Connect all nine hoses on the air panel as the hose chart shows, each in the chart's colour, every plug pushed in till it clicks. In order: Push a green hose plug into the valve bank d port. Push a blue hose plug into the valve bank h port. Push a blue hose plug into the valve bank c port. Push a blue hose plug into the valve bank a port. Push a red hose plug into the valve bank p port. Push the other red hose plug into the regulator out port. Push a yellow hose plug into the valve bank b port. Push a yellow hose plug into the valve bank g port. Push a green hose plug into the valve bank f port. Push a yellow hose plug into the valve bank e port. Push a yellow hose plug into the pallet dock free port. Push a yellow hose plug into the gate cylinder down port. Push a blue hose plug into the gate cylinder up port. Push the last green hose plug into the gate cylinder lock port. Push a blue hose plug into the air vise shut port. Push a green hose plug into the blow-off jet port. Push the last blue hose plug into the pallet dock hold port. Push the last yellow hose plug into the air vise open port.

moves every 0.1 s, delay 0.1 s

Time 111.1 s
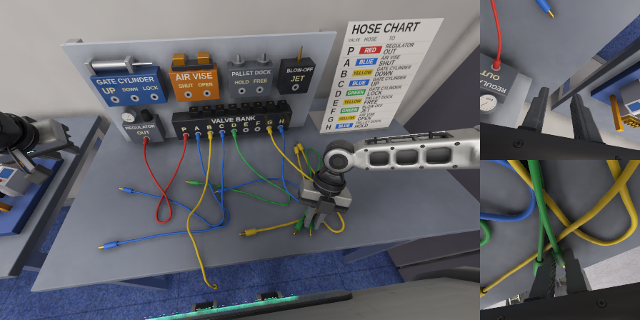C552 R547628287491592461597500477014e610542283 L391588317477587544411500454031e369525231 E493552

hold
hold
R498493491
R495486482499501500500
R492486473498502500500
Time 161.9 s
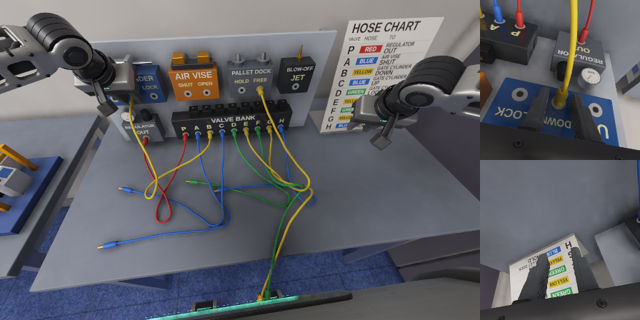C552 R580587341511587549402500522031e623529263 L422576357493584554401500487031e385530268 E493552

hold
hold
L500495495
L501489490
L501484482500499500500
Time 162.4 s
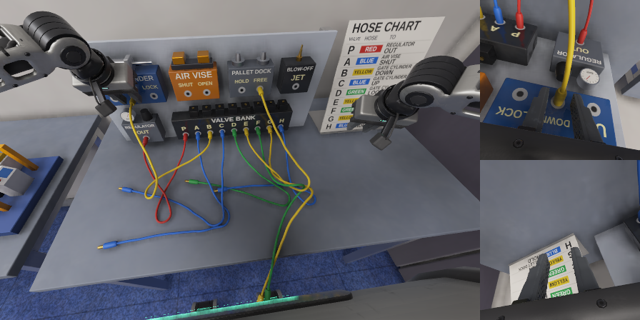C552 R580587341511587549402500522031e623529262 L423573354494584554401500487031e384529267 E493552

L501484474500497500500e491490487
L498486465500493500500
L495491459499488500500
L492500457498484500500
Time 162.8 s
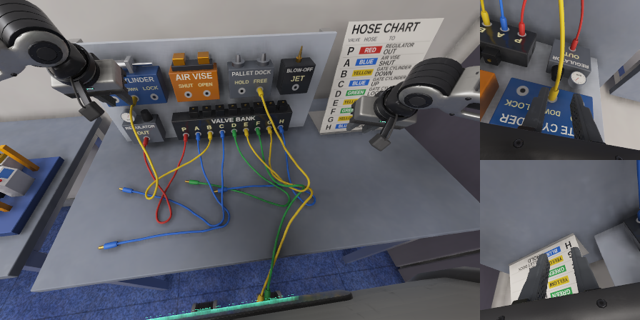C552 R580587341511587549402500522031e623529263 L422568338487584552403500474031e379526259 E493552

L490508458498482500500
L490518460499481500500
L490527462499481500500
L490534466498483499500
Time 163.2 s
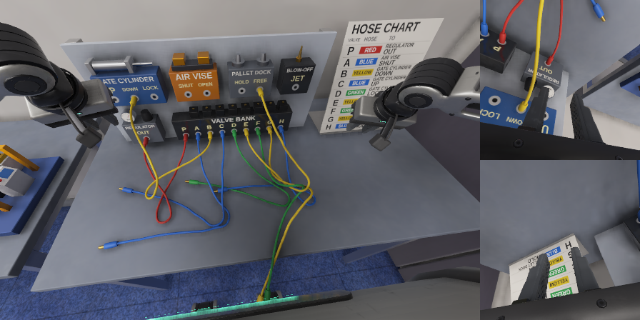C552 R580587341510587549402500522031e623529263 L418575323475585546412500452031e375529253 E493552

L491537468498484499500e495508490
L492538469499485500500
L492538469499485500500
L492540470499486499500
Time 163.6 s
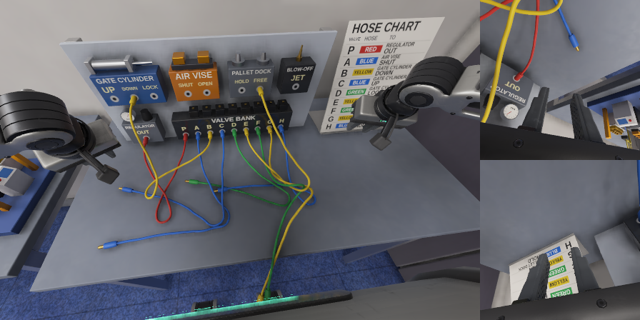C552 R580587341511587549402500522031e623529263 L414593308465586537428500431031e374533249 E493552

L493540473499487499500
L495538479499489499500
L498536487499491500500
L501529500500494500500
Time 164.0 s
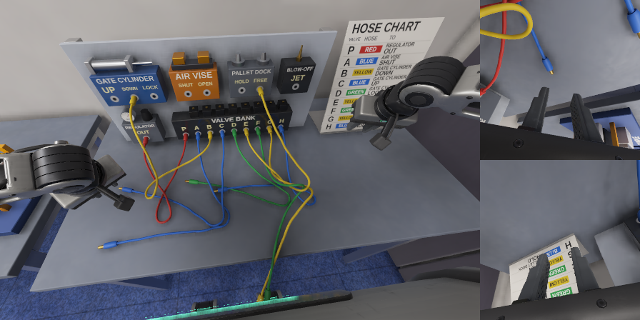C552 R580587341511587549402500522031e623529263 L412609300460586530439500421031e374540248 E493552

L505520511500496500500
L507510519
L508504521e510501520
L506501517
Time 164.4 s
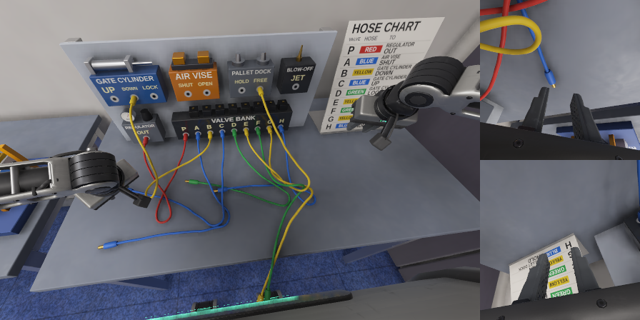C552 R580587341511587549402500522031e623529263 L415613308459586529441500419031e378543255 E493552

L504500512
L502499506
hold
hold
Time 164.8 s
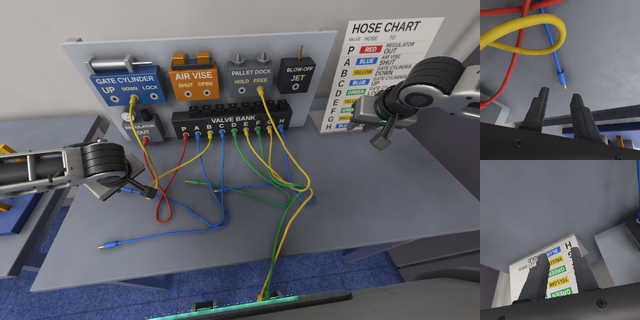C552 R580587341511587549402500522031e623529263 L416613310459586529441500419031e379543258 E493552

hold
L495508503500500500504
L490516507500500500509
L487522509
L487524508
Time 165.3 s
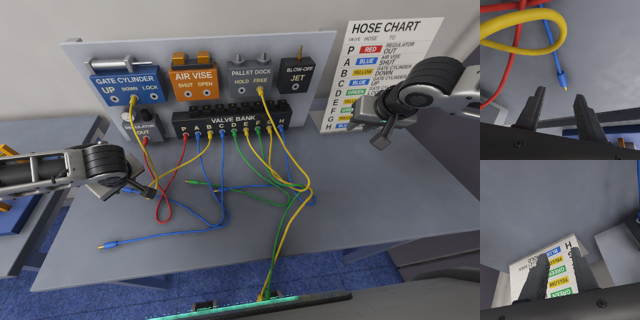C552 R580587341511587549402500522031e623529263 L412619313459587529441500419040e380545257 E493552

L491522505
L496518502
L499512501
L500508500
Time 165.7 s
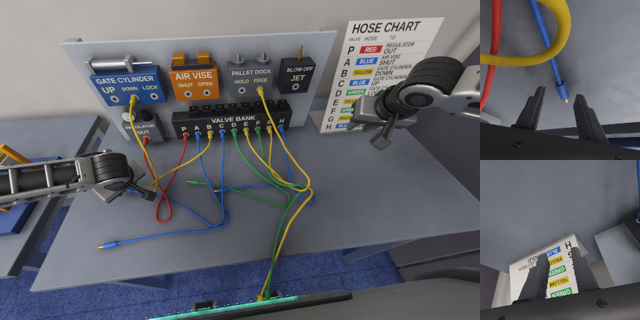C552 R580587341511587549402500522031e623529263 L410627314459586529441500419040e381548258 E493552

hold
hold
L500500500
L500500500500500500461
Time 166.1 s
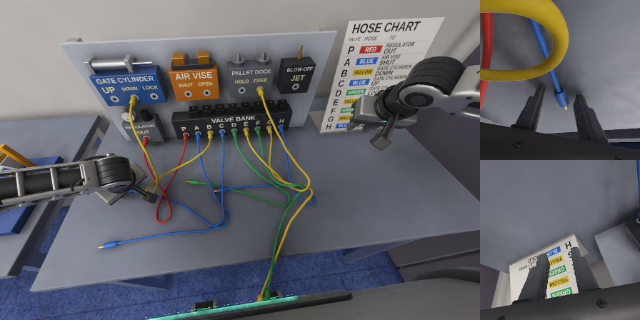C552 R580587341511587549402500522031e623529263 L410627314459586530441500419040e381549258 E493552

hold
hold
hold
hold
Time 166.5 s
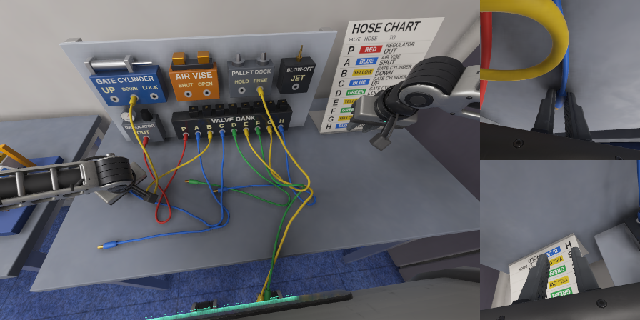C552 R580587341511587549402500522031e623529263 L410627314459586530441500419014e381549258 E493552

hold
L500496500
L500491499
L499488495500499500500
L498488489500498500500e494492493
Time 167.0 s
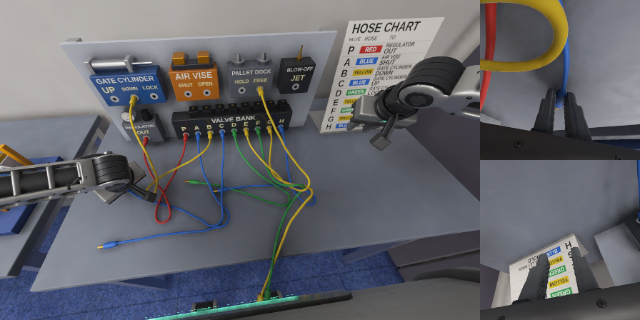C552 R580587341511587549402500522031e623529263 L410624312459587529442500419014e380547257 E493552

L496490479500497500500e492492488
L495493470500496500500e490494483
L494497462500495500500e489495479
L493499458500494500500
